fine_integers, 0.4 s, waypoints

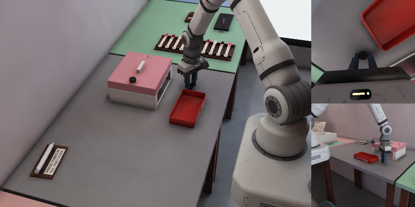R 439 -368 20, -1 1 -100, 55 84 0, 25. Base. Camera 119 924 992, 27 -73 -63, -94 -33 -2
43885,-36763,2019,-8961,-30028,-83,2492,0,0,0

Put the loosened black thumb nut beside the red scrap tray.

43879,-36779,1621,-8987,-30098,-35,4192,9,0,0
